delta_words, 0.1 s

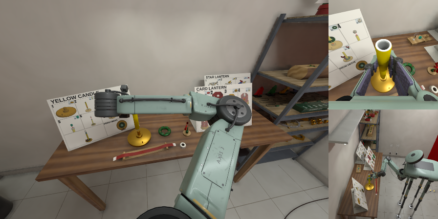R -159 324 466, 3 59 81, 100 0 -4, 23. Base. Camera 1343, 0 59 81, 100 0 0

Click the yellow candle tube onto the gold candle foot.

R down 6 near 1 tipaway 0 close 23 B500500500
